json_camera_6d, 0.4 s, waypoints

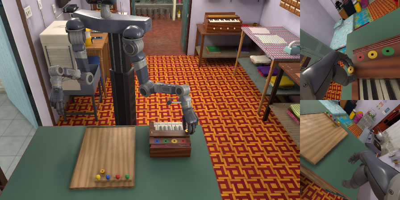R -544 56 1500, 0 83 56, 13 56 -82, 64, tips 15 7 125, 24 86 125, 6 86 125, -10 40 66, -22 39 59. L 218 178 1421, -2 83 56, -40 -52 75, 30, tips 15 -24 124, 24 -69 125, 6 -69 125, -10 -40 66, -22 -39 60. Base. Camera 1890, 0 -83 -56
{"right": {"position": [-0.544, 0.056, 1.500], "rotation": [0.992, -0.072, 0.102, 0.125, 0.560, -0.819], "gripper": 0.064, "thumb": [0.015, 0.007, 0.125], "index": [0.024, 0.086, 0.125], "middle": [0.006, 0.086, 0.125], "ring": [-0.010, 0.040, 0.066], "little": [-0.022, 0.039, 0.059]}, "left": {"position": [0.218, 0.178, 1.421], "rotation": [-0.915, 0.216, -0.342, -0.404, -0.520, 0.752], "gripper": 0.030, "thumb": [0.015, -0.024, 0.124], "index": [0.024, -0.069, 0.125], "middle": [0.006, -0.069, 0.125], "ring": [-0.010, -0.040, 0.066], "little": [-0.022, -0.039, 0.060]}, "base": [0.000, 0.000, 0.000]}

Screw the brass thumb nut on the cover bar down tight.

{"right": {"position": [-0.544, 0.056, 1.500], "rotation": [0.992, -0.073, 0.102, 0.125, 0.559, -0.819], "gripper": 0.064, "thumb": [0.015, 0.008, 0.125], "index": [0.024, 0.086, 0.125], "middle": [0.006, 0.086, 0.125], "ring": [-0.010, 0.040, 0.065], "little": [-0.021, 0.039, 0.059]}, "left": {"position": [0.218, 0.180, 1.420], "rotation": [-0.333, 0.528, -0.781, -0.943, -0.193, 0.272], "gripper": 0.030, "thumb": [0.015, -0.024, 0.124], "index": [0.024, -0.069, 0.125], "middle": [0.006, -0.069, 0.125], "ring": [-0.010, -0.040, 0.066], "little": [-0.021, -0.039, 0.059]}, "base": [0.000, 0.000, 0.000]}
